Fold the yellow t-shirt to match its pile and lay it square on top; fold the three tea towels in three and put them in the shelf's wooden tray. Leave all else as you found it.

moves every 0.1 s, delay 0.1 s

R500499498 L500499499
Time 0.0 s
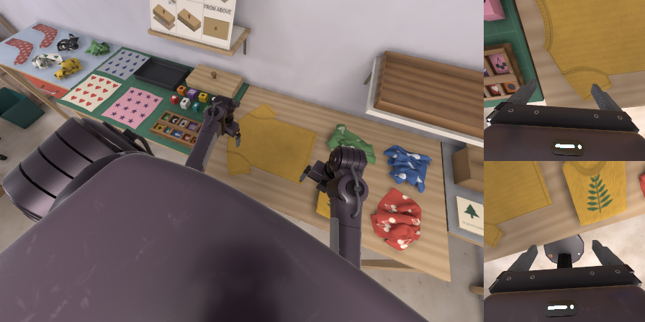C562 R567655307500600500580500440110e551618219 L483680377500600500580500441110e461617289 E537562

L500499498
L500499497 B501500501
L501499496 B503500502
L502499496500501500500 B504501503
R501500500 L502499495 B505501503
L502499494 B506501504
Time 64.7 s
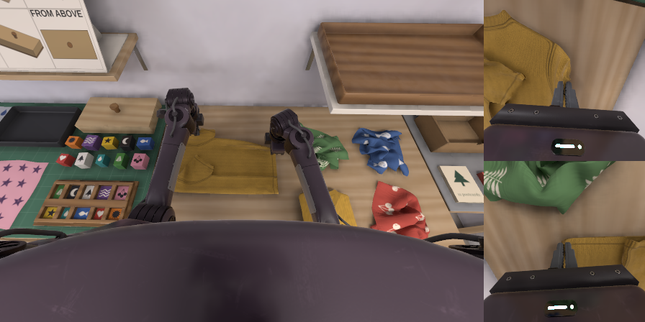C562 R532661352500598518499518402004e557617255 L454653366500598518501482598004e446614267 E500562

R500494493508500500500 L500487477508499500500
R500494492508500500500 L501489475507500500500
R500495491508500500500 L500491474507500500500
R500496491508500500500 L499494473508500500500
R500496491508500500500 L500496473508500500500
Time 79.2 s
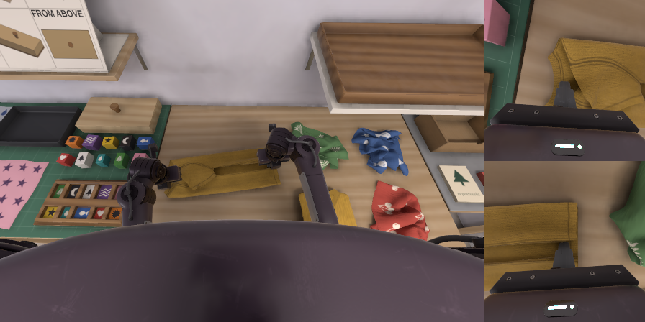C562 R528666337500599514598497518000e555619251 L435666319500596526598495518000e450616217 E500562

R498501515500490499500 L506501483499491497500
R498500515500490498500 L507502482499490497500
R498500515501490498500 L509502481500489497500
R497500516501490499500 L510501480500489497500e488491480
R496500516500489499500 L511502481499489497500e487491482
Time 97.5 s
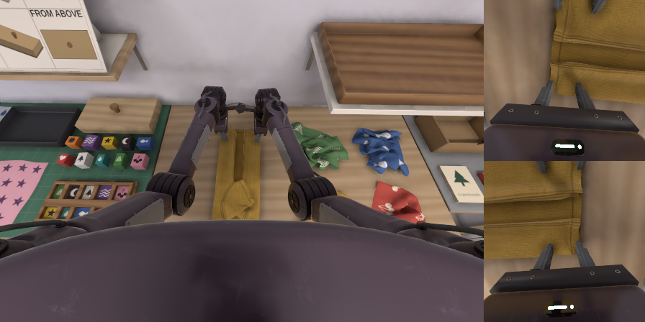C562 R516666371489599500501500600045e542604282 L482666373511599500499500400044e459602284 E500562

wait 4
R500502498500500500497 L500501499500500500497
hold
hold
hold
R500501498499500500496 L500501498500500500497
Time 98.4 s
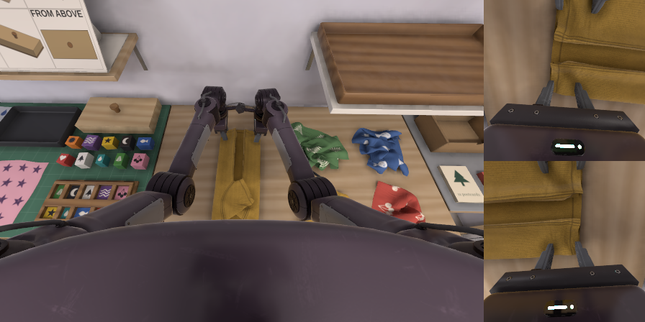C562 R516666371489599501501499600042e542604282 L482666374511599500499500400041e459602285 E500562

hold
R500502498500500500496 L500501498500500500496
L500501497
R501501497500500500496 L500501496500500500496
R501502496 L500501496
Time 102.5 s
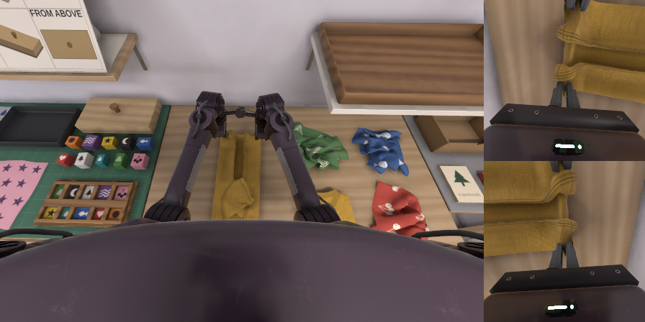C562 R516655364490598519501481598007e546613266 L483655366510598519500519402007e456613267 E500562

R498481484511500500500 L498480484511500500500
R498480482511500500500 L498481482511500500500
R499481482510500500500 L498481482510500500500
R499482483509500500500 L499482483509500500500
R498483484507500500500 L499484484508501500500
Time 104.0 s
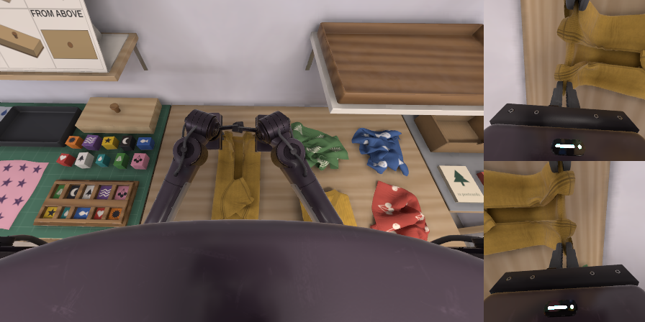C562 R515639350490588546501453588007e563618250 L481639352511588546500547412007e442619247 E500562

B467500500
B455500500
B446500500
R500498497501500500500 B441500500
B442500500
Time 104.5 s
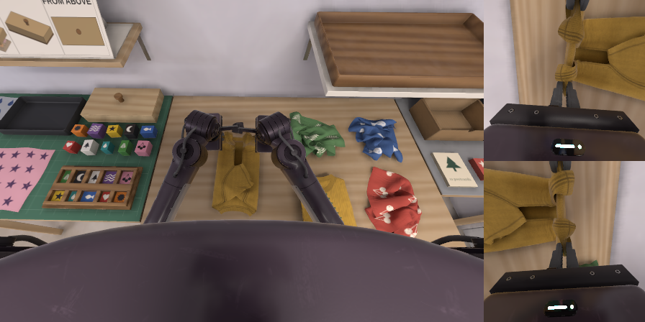C562 R515639349490588546501453588007e564618249 L481639351511588546500547412007e441619246 E500562

R500501502 B447500500
B455500500
B466500500
B479500500
hold
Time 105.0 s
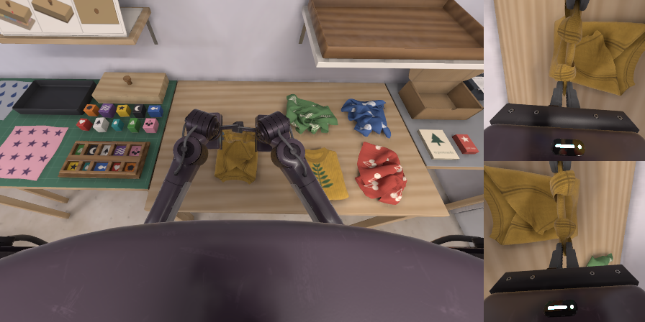C562 R515639351490588547501453588007e563618252 L481639353511588546500547412007e442619249 E500562

R500501502
hold
hold
hold
L500497495
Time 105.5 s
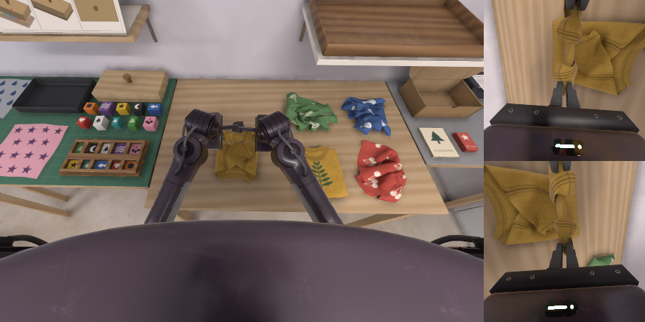C562 R515639350490588547501453588007e563618249 L481639352511588546500546411007e442619246 E500562

hold
hold
hold
hold
hold
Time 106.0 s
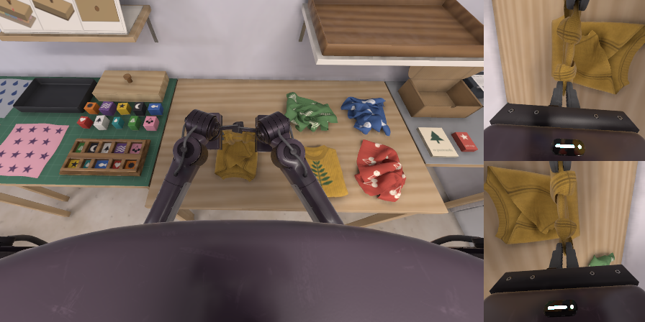C562 R515639350490588547501453588007e564618250 L481639352511588546500547412007e442619247 E500562

R499501495501500500500 L499501495501500500500
R498503493502500500500 L498503493502500500500
R497504492503500500500 L497504492503500500500
R497506491503500500500 L497506492504500500500
R497507490504500500500 L498507491504500500500
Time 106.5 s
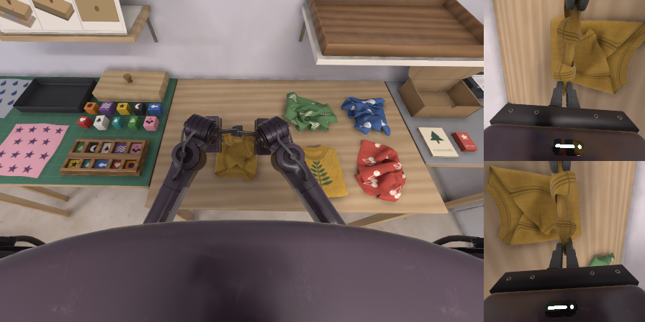C562 R514640348490587549501451587007e567618249 L480640350511587548500549413007e439619244 E500562

R497508490504500500500 L498508489504500500500
R497510489504499500500 L497509489504500500500
R497510489504499500500 L498510489504500500500
R498511489504500500500 L499512489504500500500
R499511490504500500500 L499512490505500500500
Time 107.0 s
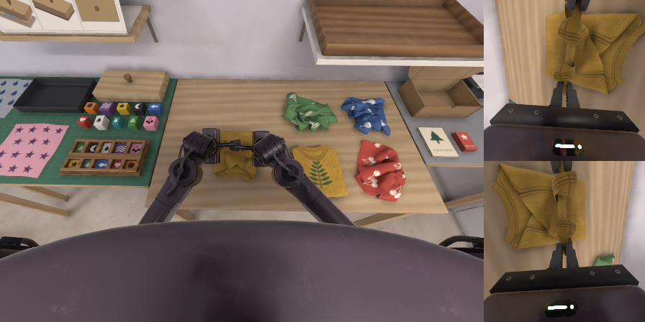C562 R512645343490583555500445583007e579616248 L479645345511583555500555417007e430618238 E500562

R499512490504500500500 L499512491505500500500
R499513491504500500500 L499512491504500500500
R499513492504500500500 L499513491503500500500
R499512492504500500500 L500512492503500500500
R500511493503500500500 L500511493503500500500
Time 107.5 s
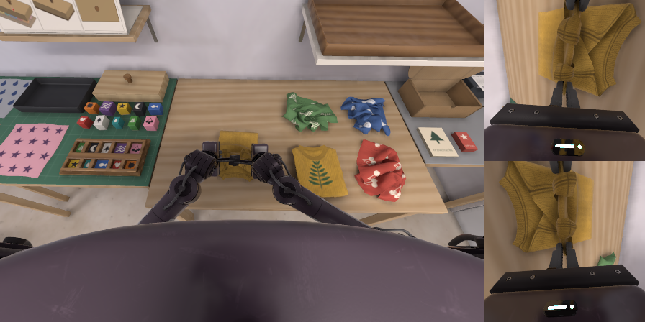C562 R512653339490578561500438579007e589611251 L479652340511578561500562421007e420615234 E500562

R500508494502500500500 L499509494503500500500
R499504496
R499501498 L500501498
hold
hold
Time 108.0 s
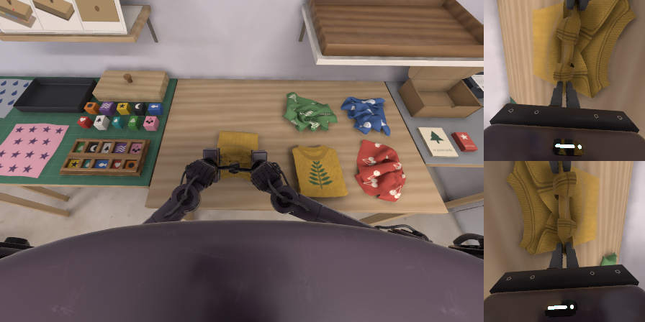C562 R512656337490576564500436577007e591610253 L478656338511576564500565424007e417614233 E500562

hold
hold
L501499500
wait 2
L501499499
hold
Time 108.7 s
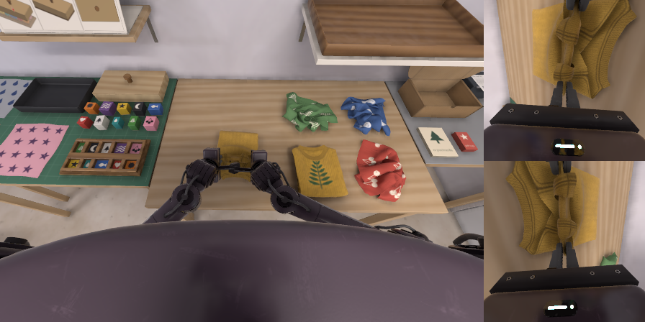C562 R512656337490576564500436577007e591610253 L479656339511576564500564423007e417614233 E500562

hold
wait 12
R500500499500500500505 L500500499499500500505
R500500499499500500508 L500500499498500500508
R500499499498500500500 L500500499498500500500
R500499498498500500516 L500499499498500500515
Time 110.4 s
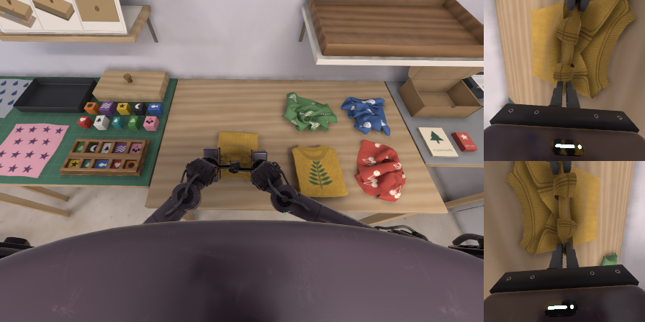C562 R512657337490577563500437578009e591610252 L479657339511577562500563422011e417614233 E500562

R501500499498500500500 L500499498498500500500
R500500499498500500500 L500500498498500500500
R500500498496500500500 L500501498497500500500
R500500497495500500500 L500501498495500500500
R500501496495500500500 L501500496494500500500
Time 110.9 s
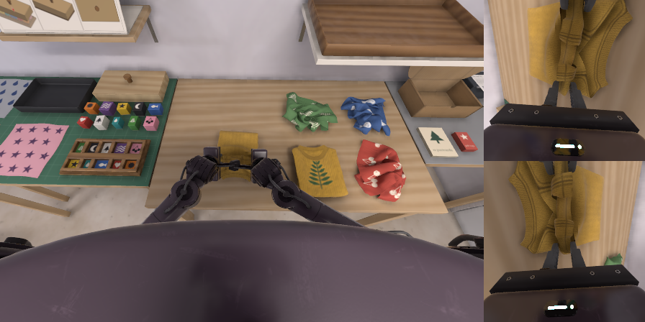C562 R512657336490581558500442581023e589612250 L479657338511581558500559419022e420615233 E500562

R500501495494500500500 L500501494494500500503
R500501494493500500500 L500502494494500500500
R499502493494500500500 L500502494494500500500
R499502492494500500500 L500501493494500500500
R500502492494500500500 L500501492494500500500
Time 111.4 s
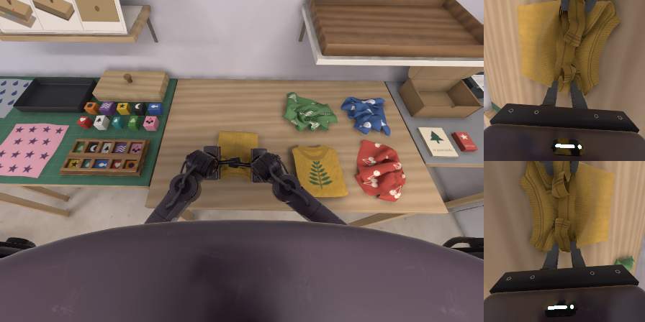C562 R512658333490587548500451587023e582615244 L479658336511587548500549413025e426617231 E500562

R500501492494500501500 L500502491494500500497
R501501491495500500500 L500502491494500500500
R500501490495500500500 L500501491495500500500
R500501490496500500500 L500501490496500501509
R500501489496500500500 L500501489496500501500
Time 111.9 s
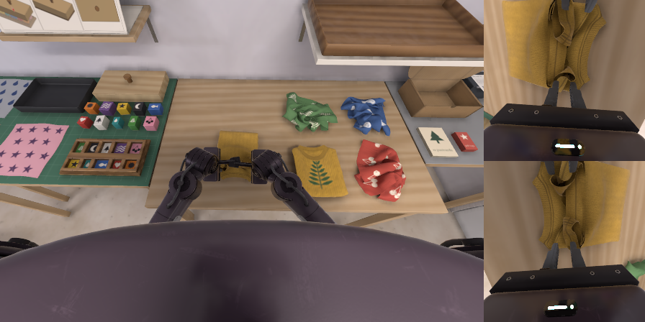C562 R512659329489592539500461592023e575617238 L479659331511592539500539408022e433618229 E500562

R500501489495500500500 L500501489495500500500
R500501490495500500500 L500500489495500500500
R500500491496500500500 L500500490496500500500
R500497491 L500497492
R499493492499500500500 L500493493499500500500
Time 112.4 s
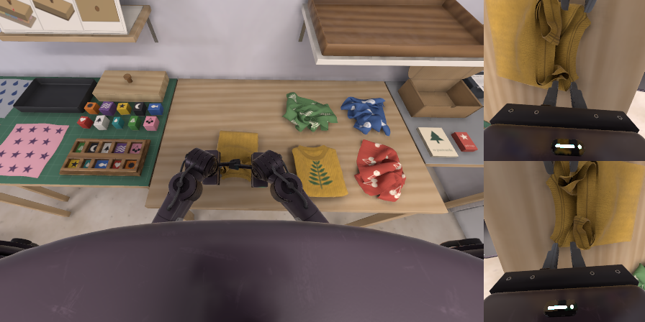C562 R512660324490594531500469595023e571618234 L479660326511594531500532405024e436618227 E500562

R500488494 L500488493
R500486495 L500486494
R500490496 L500491496
hold
L500499500
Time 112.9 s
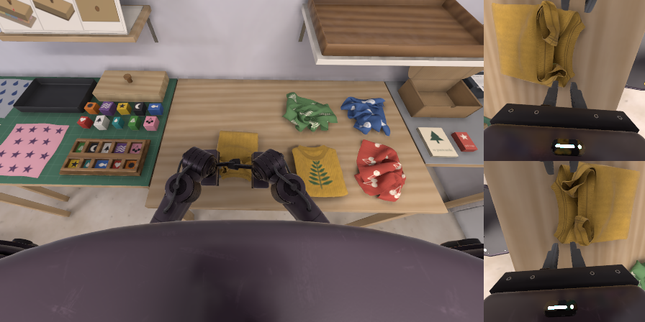C562 R512654321490595531500469595023e571618233 L479655323511595531499531405024e435617225 E500562

hold
L500499499
hold
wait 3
R500496502499500500497 L500496501499500500496
R500492505498500500492 L500491504498500500491
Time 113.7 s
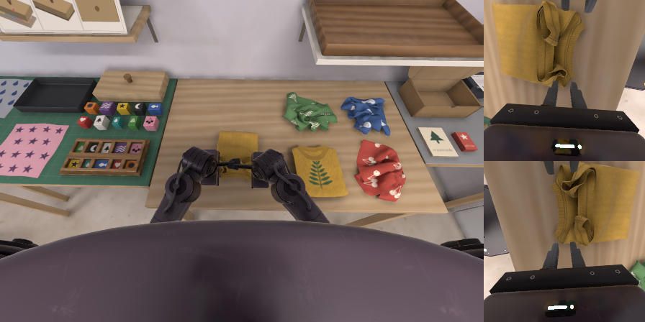C562 R512654321490595531500469595023e571618233 L479654323511595531499531405024e435617225 E500562

R500489508498500500500 L501489508498500500500
R500489510497500500486 L501490510497500500485
R500491513496500500500 L501491513496500500500
R499494515496500500500 L501494515496500500500
R499497518497500500500 L502497518497500500500
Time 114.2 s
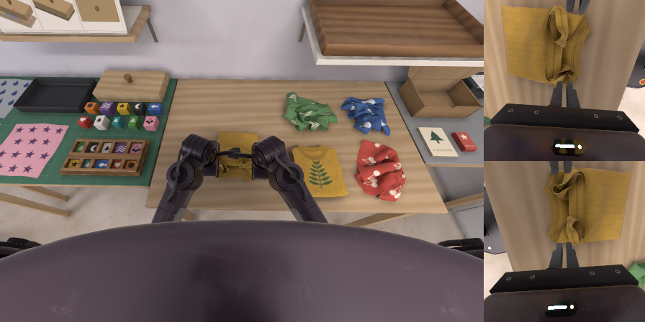C562 R512650327489596526500474597007e561619237 L479650328511596526500526403008e443619232 E500562

R500499519498500500500 L501499520498500500500
R500501522498500500500 L501500522498500500500
R499502524498500500493 L501502523497500500492
R499503524498500500500 L502503524
R500504523498500500500 L502504524498500500500
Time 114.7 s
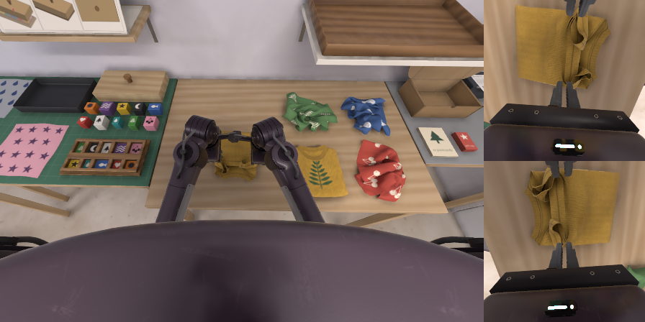C562 R511650338489597520500480598007e552619247 L480650340511597520499520402008e451619245 E500562

R500505521498500500500 L501505521
R500505518 L501505517499500500500
R499503510 L500503509
R500500502 L500500502
hold
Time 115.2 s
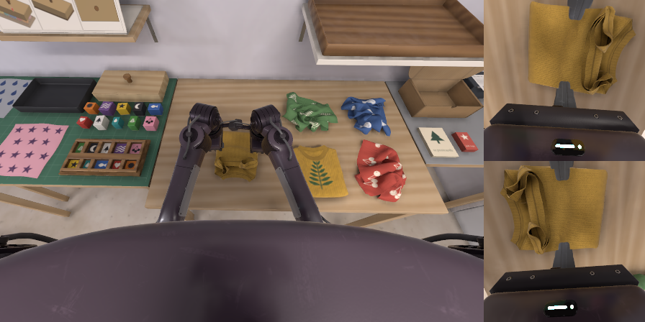C562 R511653349489598517500483598000e547617255 L480653350511598517499517401000e454617254 E500562

hold
hold
hold
hold
hold
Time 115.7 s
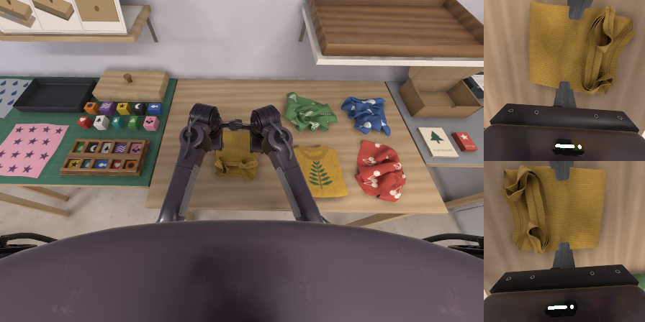C562 R511653349489598518500482598000e547617255 L480653350511598517499517402000e454617254 E500562

L500499500
hold
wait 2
R498506498 L501505498
R497512498 L502510497
R497513497501500501500 L502513495501500499500
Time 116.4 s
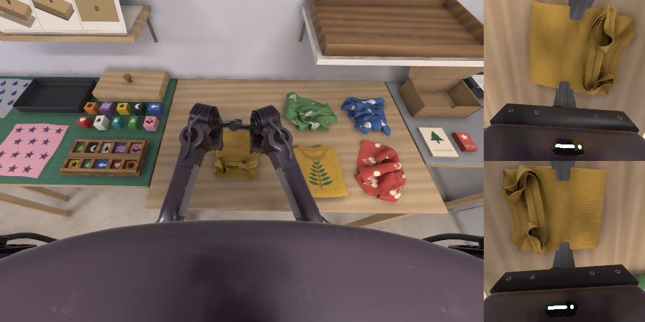C562 R510654348489598518500482598000e548617255 L480653351511598517499517402000e454617254 E500562

R497511495502500502500 L502512494502500498500
R498509494502500502500 L501509493502500498500
R499506493502500502500 L501505492503500498500
R499503491503500501500 L500503490
R499501488503500500500 L500501489502500500500
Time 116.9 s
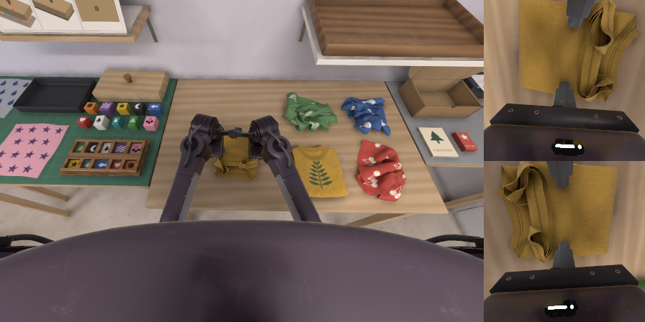C562 R509660346487597520501480598000e548618251 L481659348514597520500521402000e453618249 E500562

R500499486502500500500 L500500486503500500500
R500499483502500500500 L500500483
R500499482502500500500 L499499482502500500500
R500500483502500500500 L499500482503500500500
R500501484503499500500 L500501484
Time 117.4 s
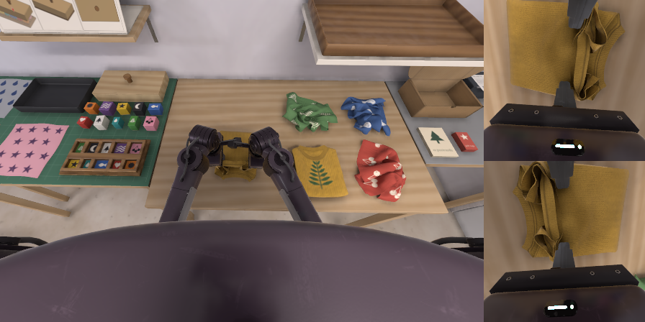C562 R509660339487596525501475597000e554619243 L481660340514596524500525403000e450619240 E500562

R500501485 L499501486502500500500
R500501486502500500500 L500501486502500500500
R500502486502500500500 L500502486502500500500
R500502486502500500500 L499502486503500500500
R500501487503500500500 L499502487
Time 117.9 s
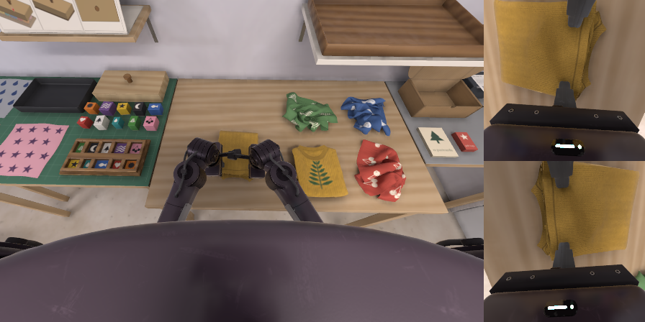C562 R509661331486595529500471596000e561619237 L481661333514595529500529404000e445619231 E500562

R500501488503500500500 L500502488502500500500
R500501489502500500500 L500501489502500500500
R500501493 L500500493
R500500497 L500500497
hold
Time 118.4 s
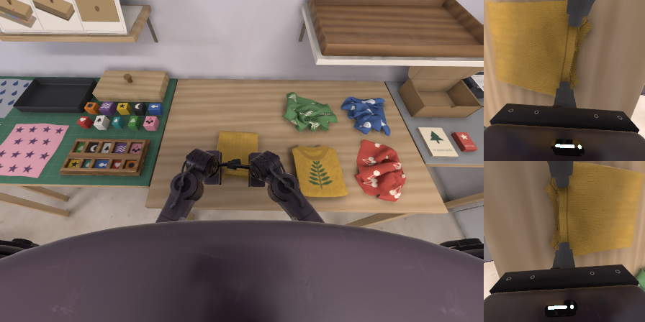C562 R509662325486594532500467594000e568618234 L480661327514594532500532405000e439618226 E500562

hold
hold
hold
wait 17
R500494499 L500494499
R500489500500500500510 L501489500500500500510
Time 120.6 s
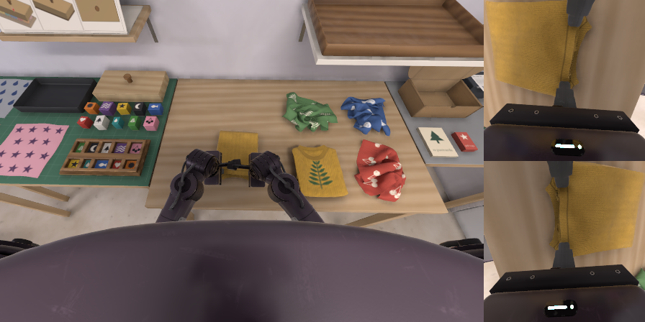C562 R509662325486594532500467595000e568618234 L480662327514594532500532405000e440618226 E500562

R500486501499500500507 L501487501500500500507
R501486501499500500509 L501487502499500500509
R501489503499500500500 L500489503
R501492506498500499516 L501491506499500501514
R502494512498501498500 L501493513498500502500
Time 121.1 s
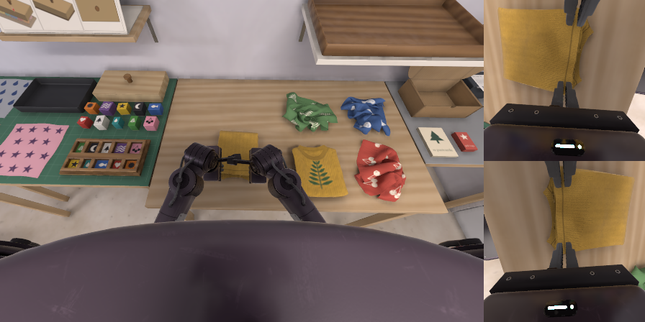C562 R509655326486594531500469595008e565619234 L481656328514594531500531405004e442618227 E500562

R503495520498501498512 L501495521497500502508
R504496528498501498500 L501496529498500502500
R503497533498501498508 L501496534498499502508
R503497534498500498500 L500497535498499503500
R503497534497500498505 L500497534498499503505
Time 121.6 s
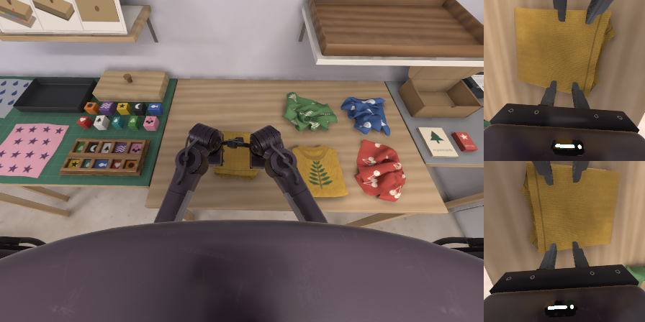C562 R511653339490596527501473596032e557619246 L481653341510596527500527404031e447619243 E500562

R502498531496501498500 L500498531496499502500
R501499527495501499503 L501500528494500501503
R501501524494500499500 L500501525493500500500
R501502521493500500500 L500502521494500500500
R500501512 L500501512496500500500
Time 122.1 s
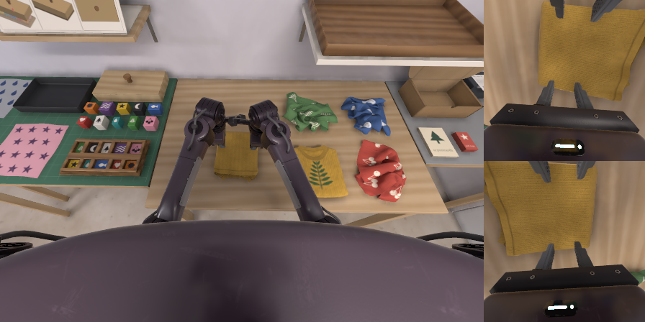C562 R512653356493598518500482598040e548615262 L481653358507598517500517402039e453615262 E500562

R500500502499500500500
hold
hold
R500499499e498497507
Re498496510
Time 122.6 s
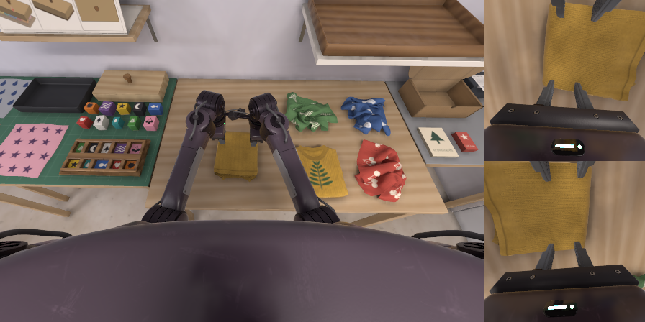C562 R512654359493599514500486599040e546613267 L481653361507599514500514401039e455613267 E500562

R500500501499500500503 L500500502500500500503
R501502507497500500500 L500502508497500500500
R500504514494500500504 L501504514494500500505
R500505517493500500500 L501505517493500500500
R500505516494500501500 L500506516494500500506
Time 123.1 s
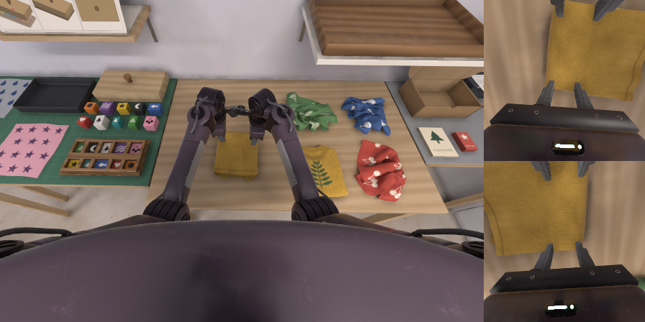C562 R512655363494599509501491600044e544610274 L481655365507599509500509400039e456610273 E500562

R500505513495500500500 L500504513495500500500
R500503509496500500500 L500503509496500500500
R500501503498500500503 L500501504
hold
hold
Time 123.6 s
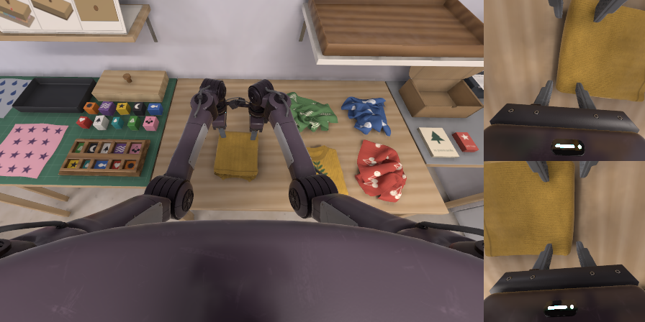C562 R512657369493600500501500600047e542603283 L481657371507600500500500400045e458604282 E500562

R501499499
L499500499500500500503
R500501501 L500502501
R500503501500500500503 L500503502
R500504501 L501503502
